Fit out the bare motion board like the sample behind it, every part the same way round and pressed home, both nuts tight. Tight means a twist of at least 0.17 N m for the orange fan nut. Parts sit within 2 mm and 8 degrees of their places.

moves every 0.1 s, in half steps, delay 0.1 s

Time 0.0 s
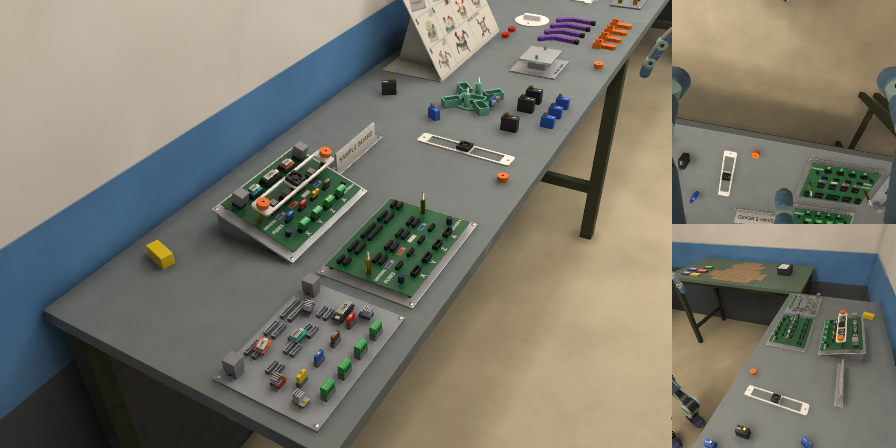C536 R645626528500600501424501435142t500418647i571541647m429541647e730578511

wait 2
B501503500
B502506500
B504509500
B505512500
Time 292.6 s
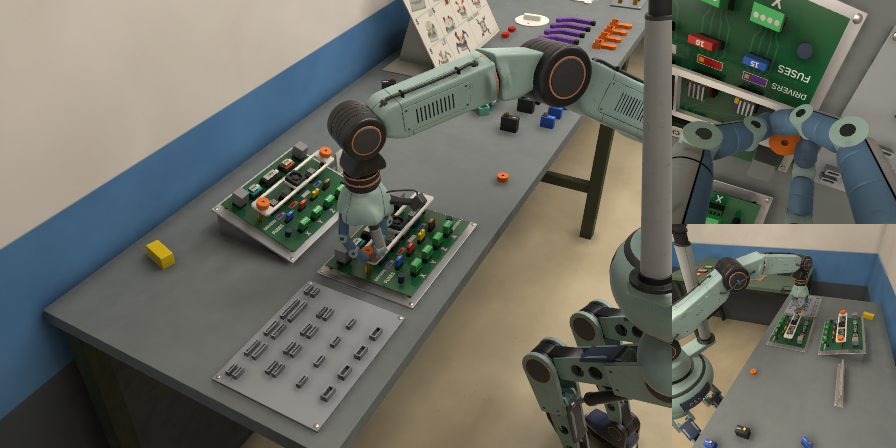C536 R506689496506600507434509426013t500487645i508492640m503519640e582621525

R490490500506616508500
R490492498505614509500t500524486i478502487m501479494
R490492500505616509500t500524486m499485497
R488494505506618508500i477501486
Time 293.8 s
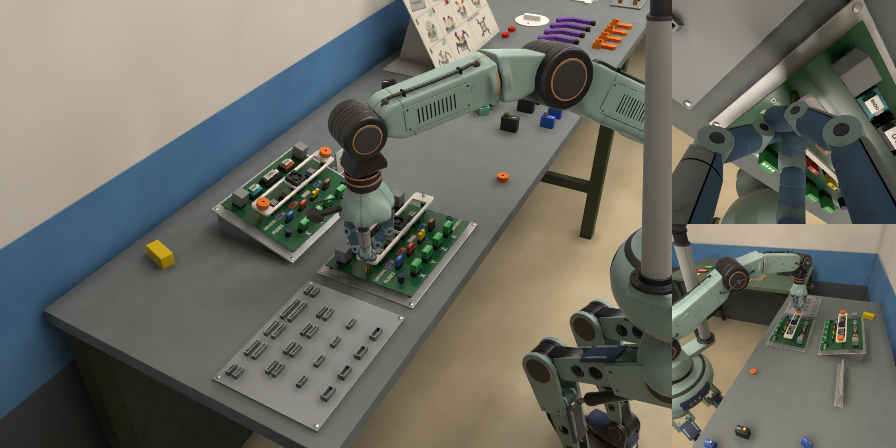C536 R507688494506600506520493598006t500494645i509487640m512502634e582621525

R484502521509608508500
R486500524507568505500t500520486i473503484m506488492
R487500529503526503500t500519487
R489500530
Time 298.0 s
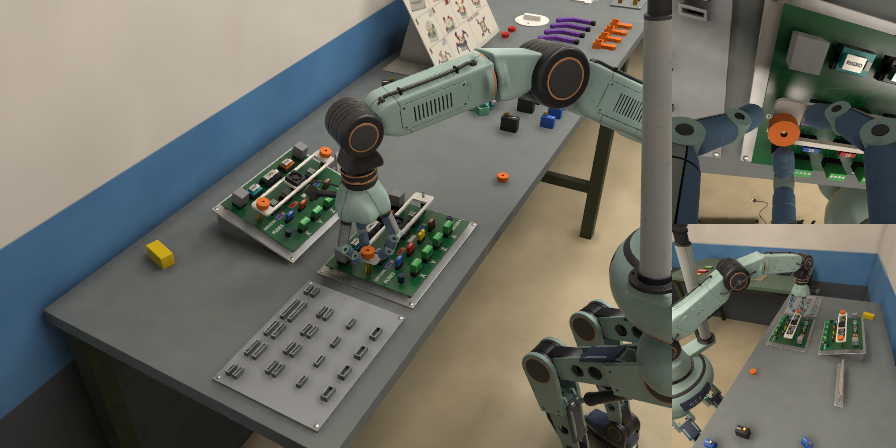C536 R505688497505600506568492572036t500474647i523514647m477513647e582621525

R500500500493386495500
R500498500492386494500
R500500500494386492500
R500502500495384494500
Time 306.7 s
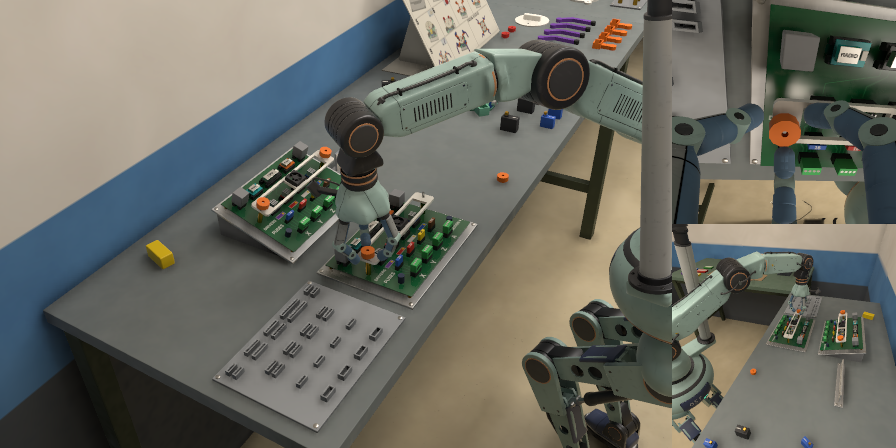C536 R505688496505600506582492557036t500474647i523513647m478513647e582622525

R500500500500494500500
R500500500499484498500
R500500500497448497500
R500500500495408494500
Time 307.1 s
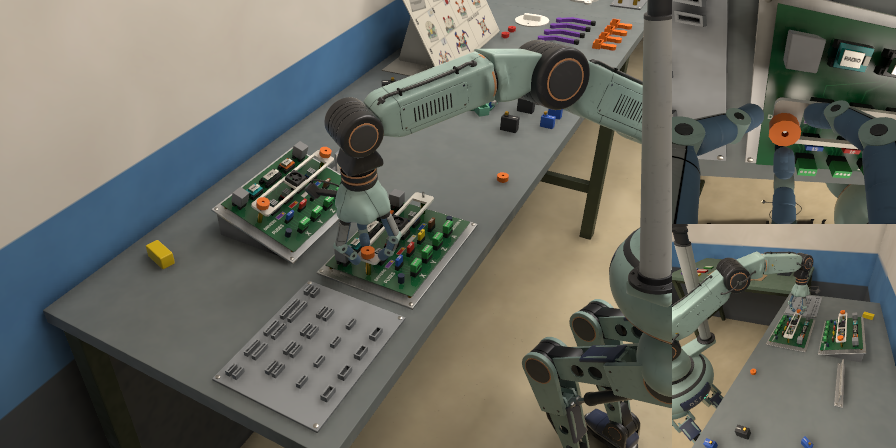C536 R505688496505600506575492566037t500474647i523513647m477513647e582622525

R500500500492388494500
R500500500492384494500
R501500502493386495500
R500500500493384495500
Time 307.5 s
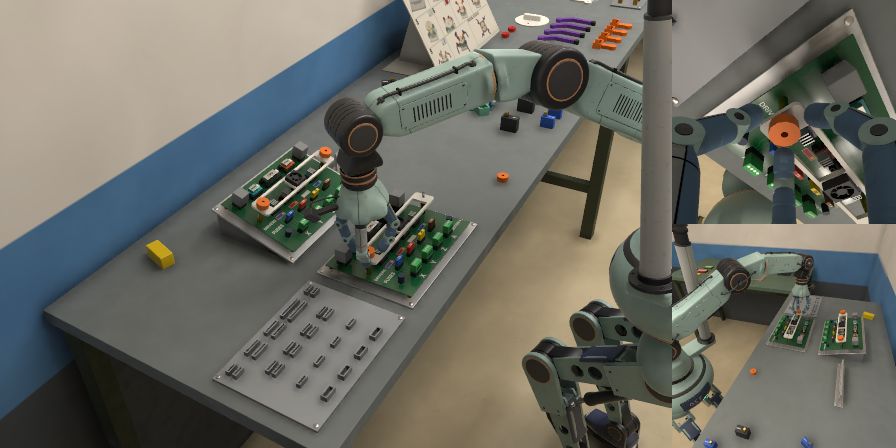C536 R505688496506600506502494600037t500474647i523513647m477513647e582622525

R500500500495384494500
R500502500495384494500
R500500500492384494500
R500498500492386494500
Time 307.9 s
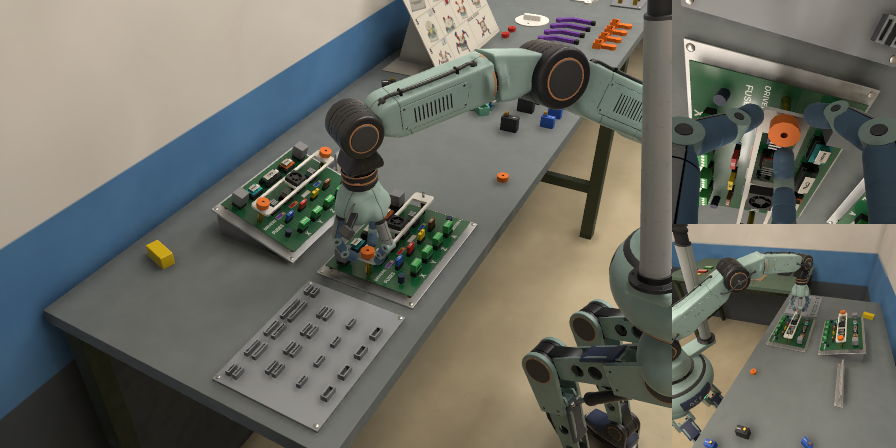C536 R505688496505600506424500565037t500474647i523513647m477513647e582621525

R500500500495386494500
R500502500495384494500
R500500500494384492500
R498500501494384492500
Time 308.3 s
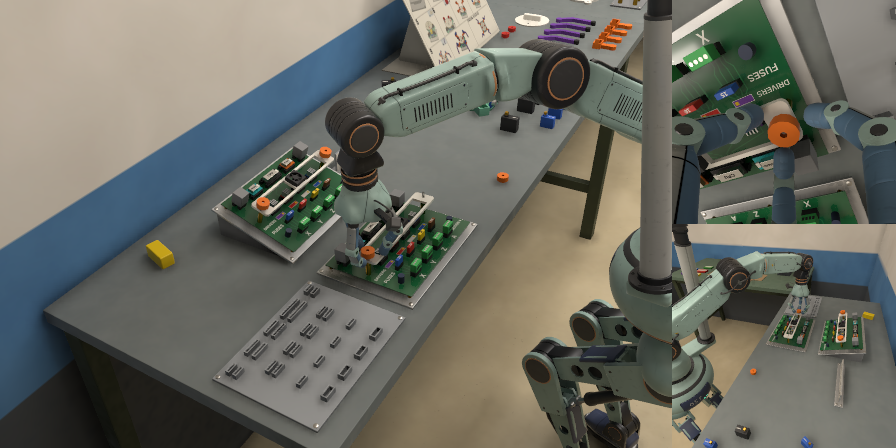C536 R505688496505600506401506484037t500474647i523513647m477513647e582621525

R500500500492384494500
R500500500493386495500
R500498500493384495500
R500500500495384494500
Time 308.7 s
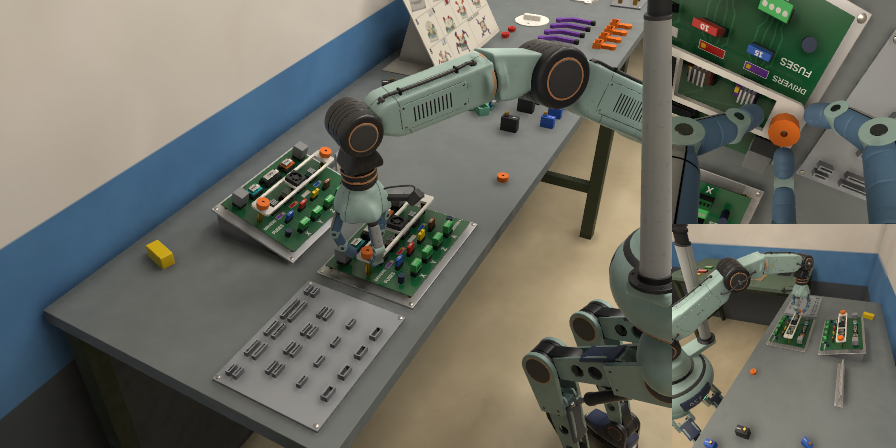C536 R505688497505600506449508414037t500474647i523513647m477513647e582621525

R500502500495386494500
R500500500494386492500
R500498500492386494500
R500500500493386495500
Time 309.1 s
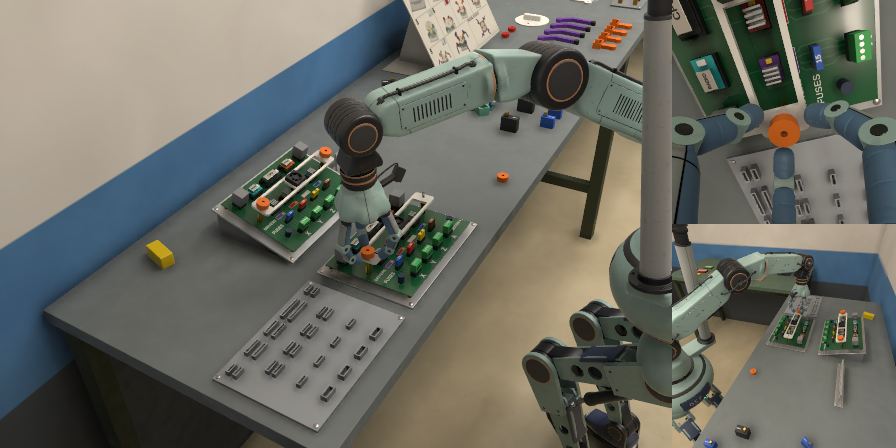C536 R505688496506600506533504406037t500474647i523513647m477513647e582622525

R500500500493384495500
R500500500495386494500
R500500500495384494500
R500500500493392495500
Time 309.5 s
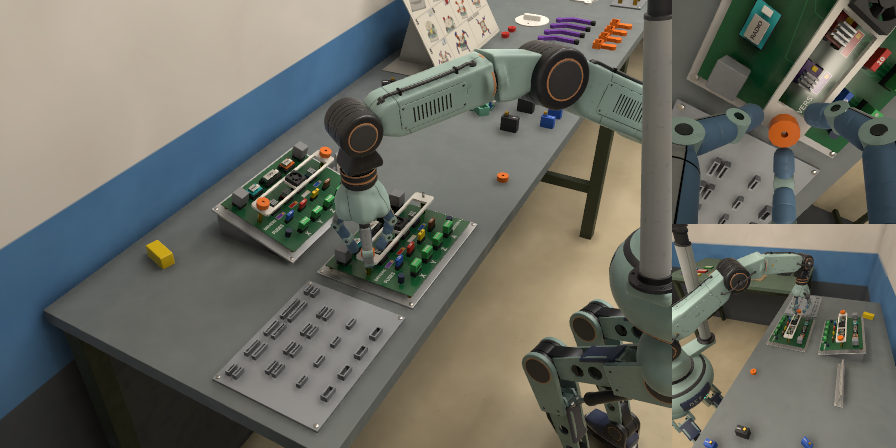C536 R505688497506600506593497465037t500474647i523513647m477513647e582622525

R500500500495434497500
R500500500499476498500
hold
R500500500500500500500
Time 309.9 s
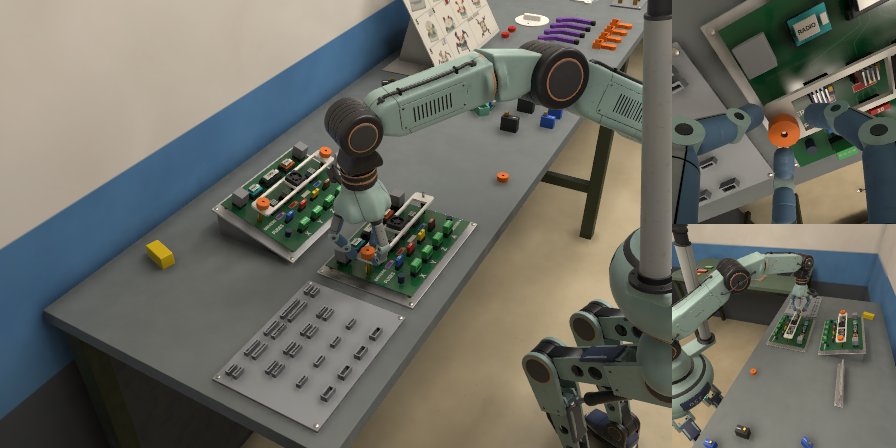C536 R505688496505600506600494505037t500474647i523513647m477513647e582622525

hold
Rt500505500i495497500m504497500
hold
R502498499500502500500t500505500i494497500m504498500
R502498499500504500500t500505500i494497500m505498500
R500500500500504500500t500505500i494497500m505498500
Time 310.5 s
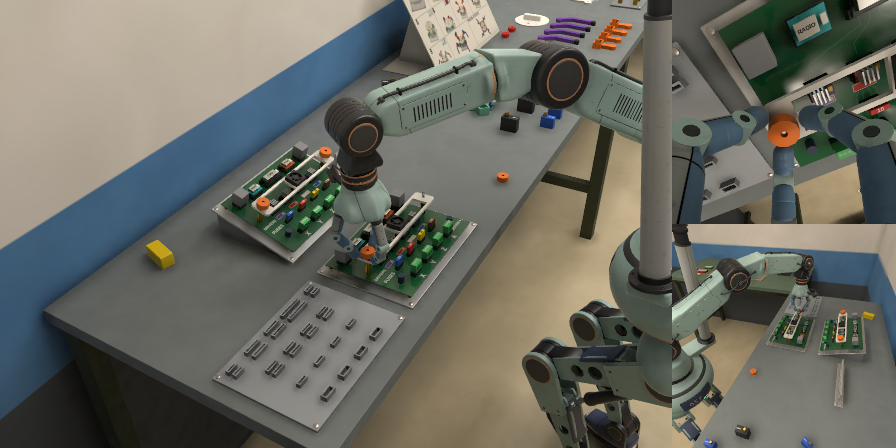C536 R505688496506600506600494504028t500478647i519510647m480511647e582622525

R498502501501510502500t500505500i494497500m505497500
R500500500501522502500t500500499i499499499m505497500
R502500499503558503500t500506497i491495495m507496496
R500502500505594503500t500517491i478488486m518489488
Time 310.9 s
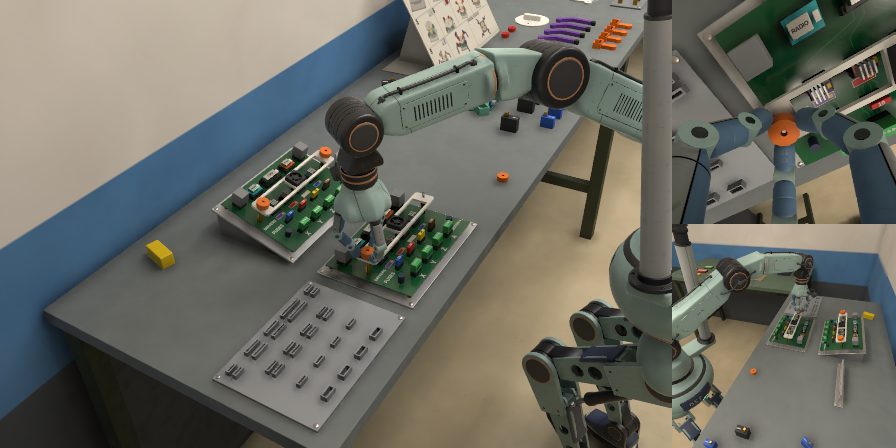C536 R505688496505600506600495495021t500481647i516509648m484510647e582621525

R500502500507610505500t500526486i467484477m527482479
R499500498508614506500t500527484i465485474m528478476
R500498500506614508500i464488475m524475478
R500498500505614506500i463492475m521472479
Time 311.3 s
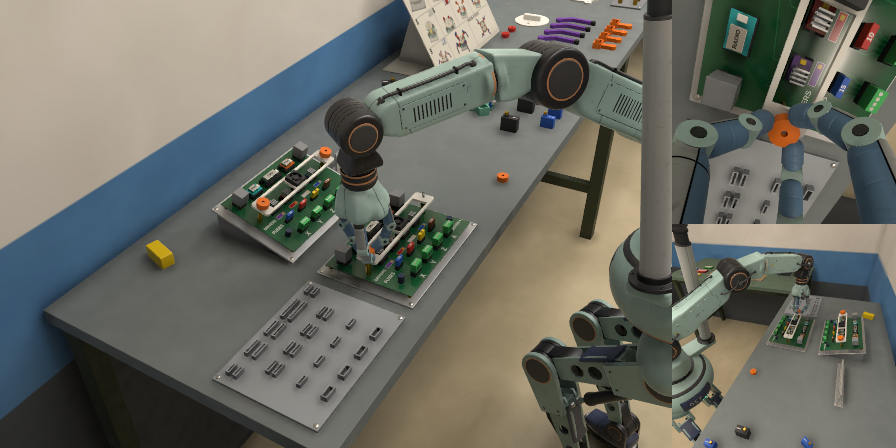C536 R505688496506600506568501427018t500483646i517501646m491515645e582622525

R499498498505616506500i464497477m518469479
R497496497505616506500i465501479m515465479
R495494497506616508500t501524485i468506482m512463479
R493494495506614508500t500523487i473498482m515473483
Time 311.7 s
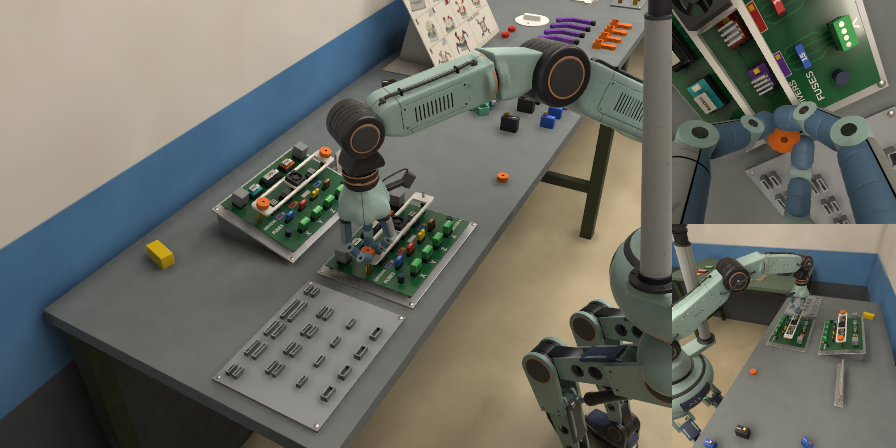C536 R506689497506600506488507401015t500485645i510492642m500518642e582621526

R490492498506614508500
R490492498505614506500t500524486m508475487
R492492496506616508500i475500484m500483496
R490494498506616508500t500523487m499486497
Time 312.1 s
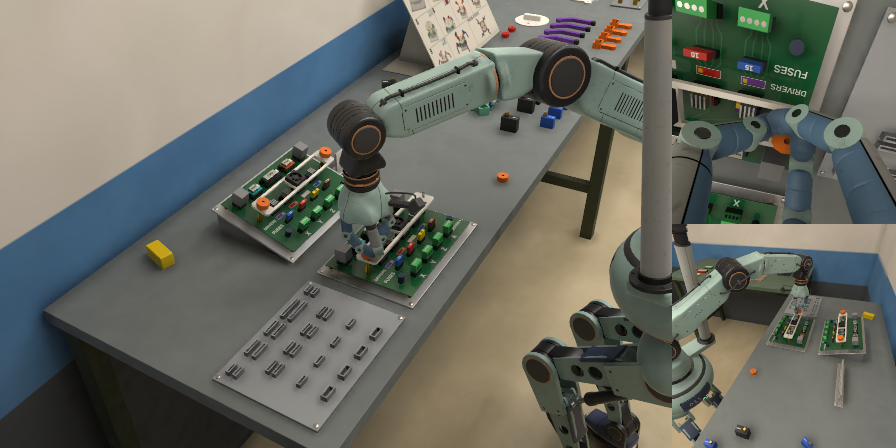C536 R506689497506600507424509436012t500487644i507489640m514507632e582621525

R486494499505616509500i474500483
R486496501505616509500t500523487i472500482m502487495
R487498500506616508500t500524486i470500482m504487494
R489500499506614508500i470500481
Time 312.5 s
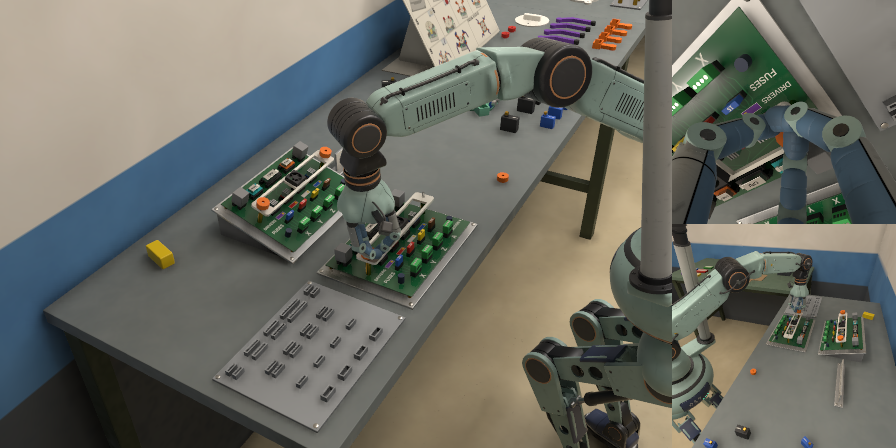C536 R506688497506600506404504528009t500489645i509488641m512503634e582621525

R487502500506616508500t500527484i468499480m506487492
R485502504506616508500
R484502506508616509500
R482502507508614509500
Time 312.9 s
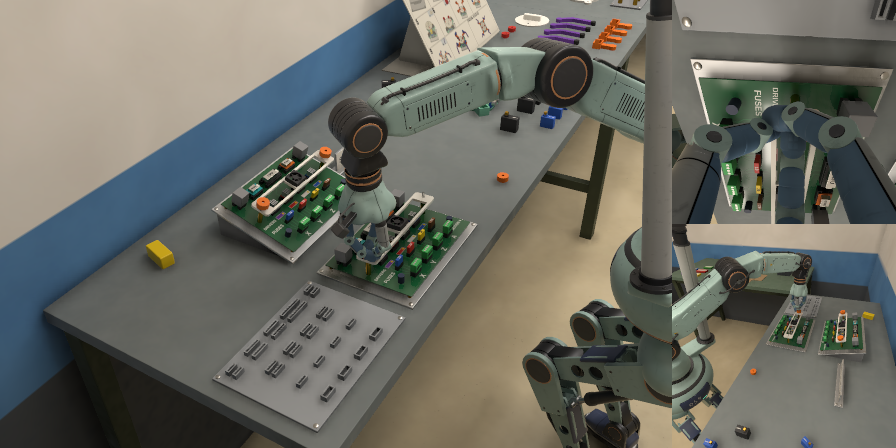C536 R507688495507600506458498591008t500492646i508486641m511501634e582621525

R485502510508618506500i468500479m507488491
R486502514508616506500t500523484
R486502517509616508500
R487500521509610508500t500519486m506490492
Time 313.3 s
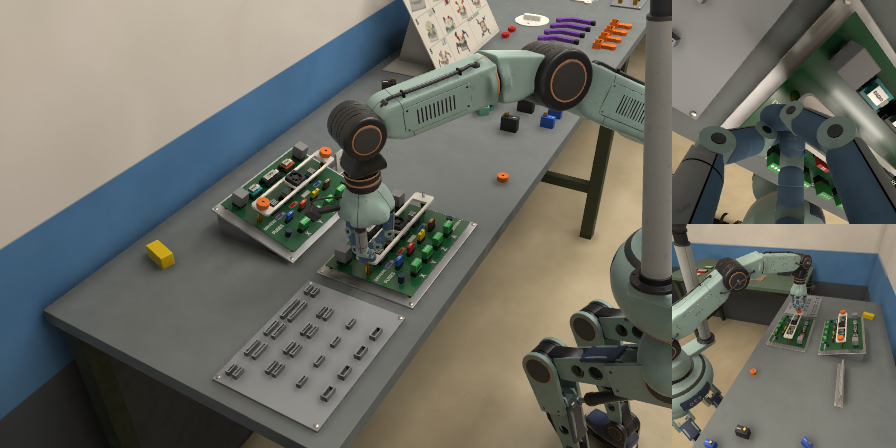C536 R507688493507600505541492591006t500496644i508484640m512500634e582622524

R488500526505568506500i469503481
R490500526503524503500
R493500529503506500500t500517487i468502479
hold
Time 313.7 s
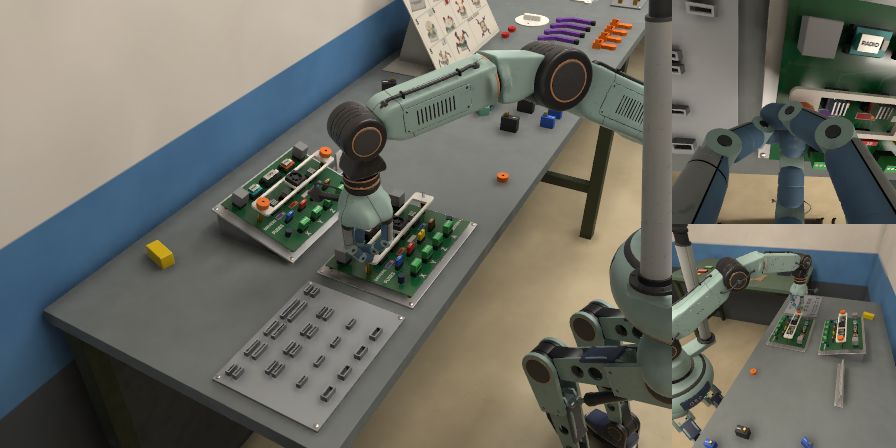C536 R505688492505600505581493558005t500498644i509484642m512500634e582621524

Ri467502478
Ri469501478m506491493
Rt500510492i476505486m498495500
Rt500492499i495515498m481505508
Rt500479503i511525504m468513513
Rt500474505i514527505m464515514
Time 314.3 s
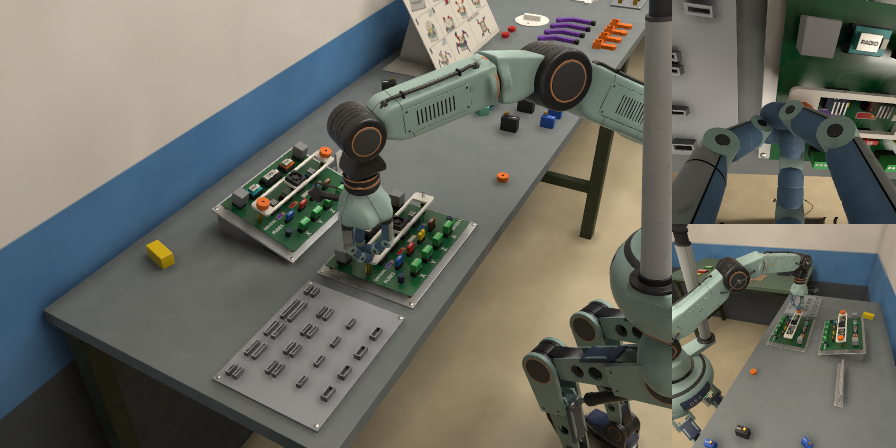C536 R506688493505600505581493558006t500496643i511484641m510501633e582621524

Rt500476503i513527507m467515513
Rt500467504i495513500m494503502
Rt500480503i472490482m516494491
Rt500505499i460479464m528486476
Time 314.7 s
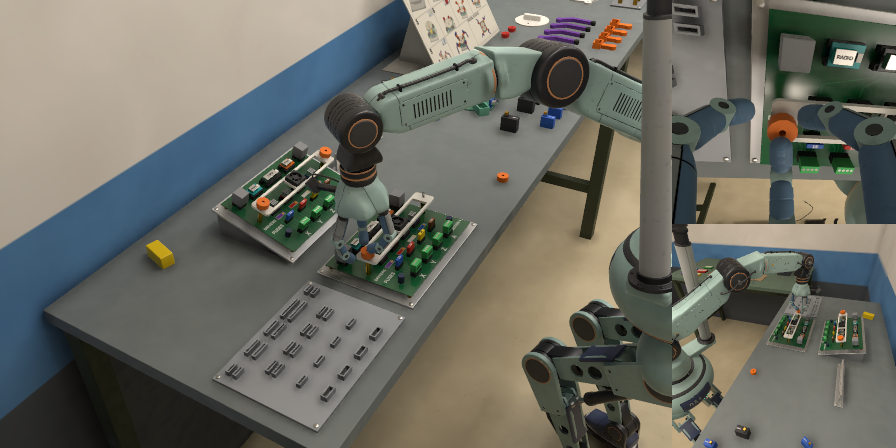C536 R504687497505600506582493557029t500460649i516508644m491503639e582621526

Ri460478466m531484476
Rt500510498i467481475m518492489
Rt500473502i518510509m465521524
Rt500505499i526514509m459524528
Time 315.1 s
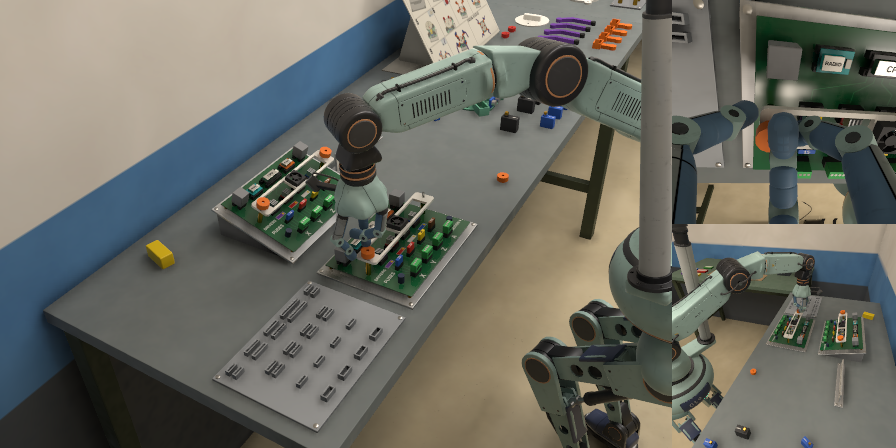C536 R504688500505600507582492556022t500468648i503502640m519489621e582621526

Ri528516507
Ri522512504m480513508
Ri504502500m478512509
Ri495497499m476514509
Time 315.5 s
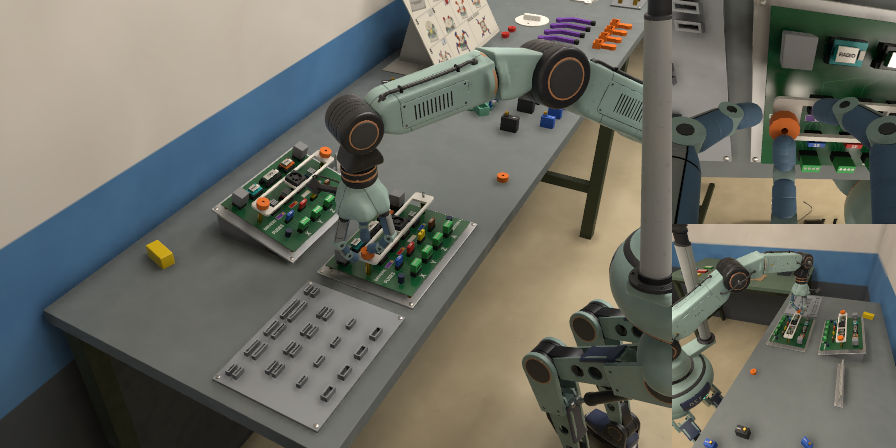C536 R504687496505600506582493557032t500473647i531518648m492504639e582621525

Ri491495499m475515510
Rm474516510
Rm473516510
Rm472516509
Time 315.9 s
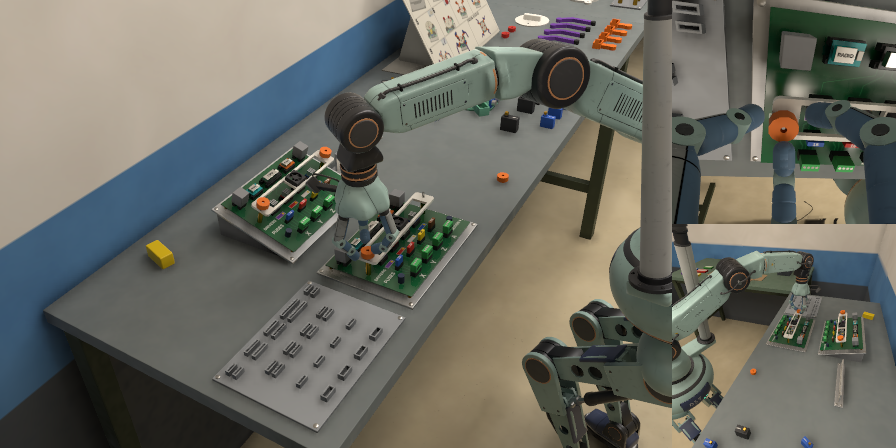C536 R504686497505600506582493557030t500474647i523513647m486508641e582621525

Rm471517509
Rm491505503
Rm511494498
Rm516491497
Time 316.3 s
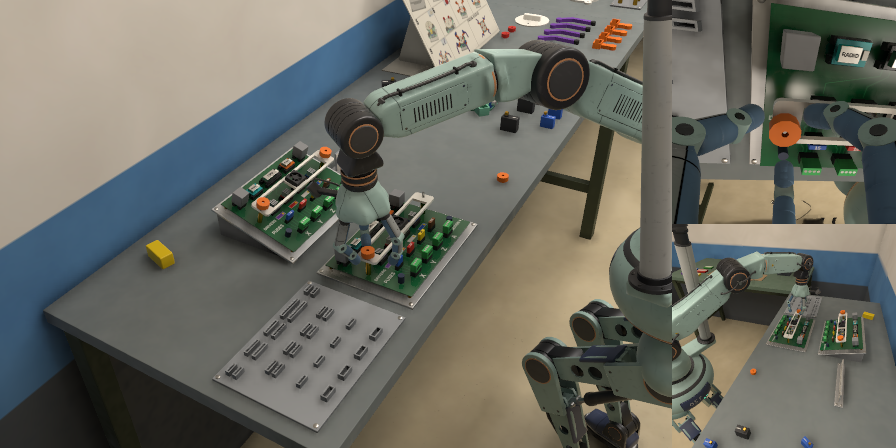C536 R505688496505600506582492557048t500474647i523513647m462522650e582622525

Rm513493497
hold
Rm503498499
hold
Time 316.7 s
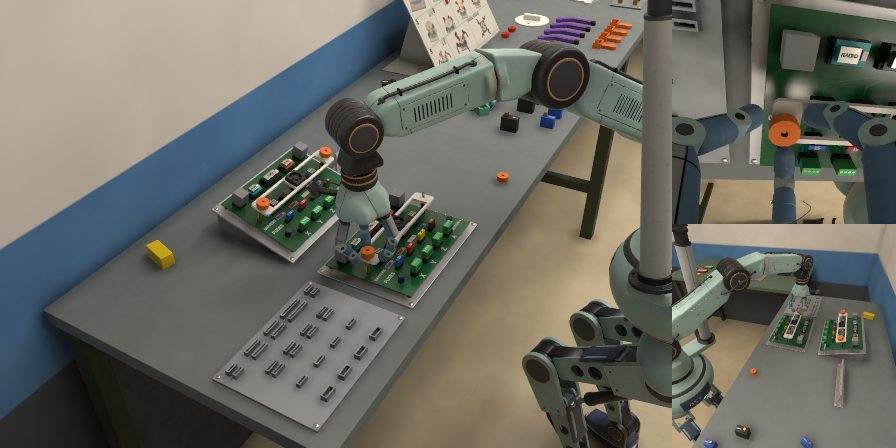C536 R505688496505600506582492557036t500474647i523513647m477514647e582621525

hold
Rt500499500
R500500500500498500500
R500500500500494500500
R500500500499484498500
R500500500497446497500
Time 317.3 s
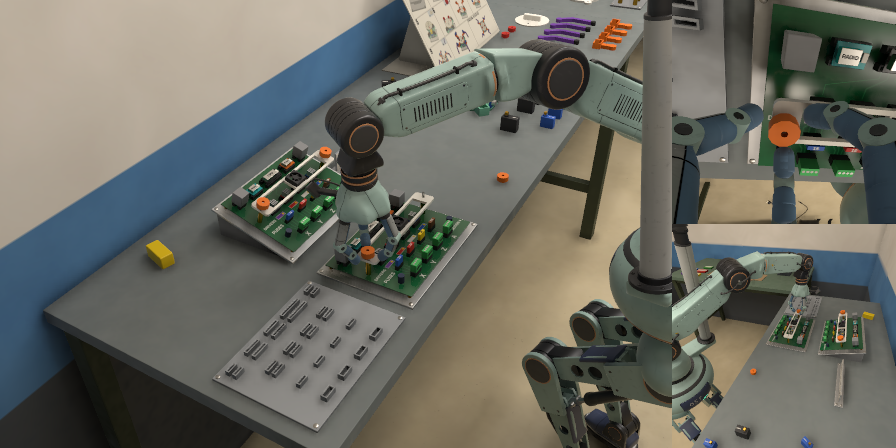C536 R505688496505600506580492559037t500473647i523513647m477513647e582621525

R500500500493408495500
R500500500492390494500
R498500501495384494500
R500500500495384494500
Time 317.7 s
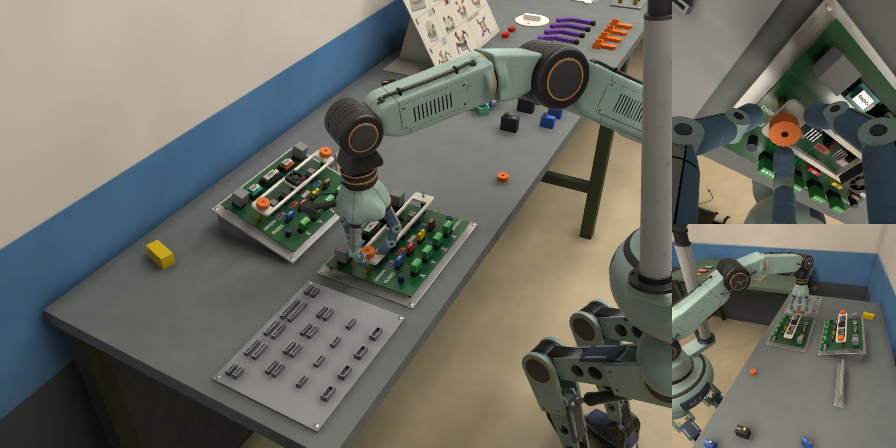C536 R505688496506600506534493594037t500473647i522513647m477513647e582622525

R500500500492386494500
R500500500492386494500
R500498500493384495500
R500498500493384495500
